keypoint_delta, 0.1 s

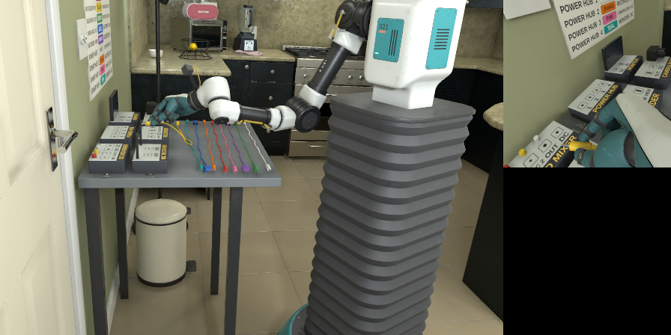R -280 358 1349, -70 63 -32, -45 -6 89, 0, tips 14 35 125, 17 57 126, 6 44 65, -10 42 58, -21 41 53. Base. Camera 1338, 2 34 94, 100 -6 0

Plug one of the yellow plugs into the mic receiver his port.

R502493505515495471504492475t501508498i501492498m500500501r500500500l500500500 B500500500
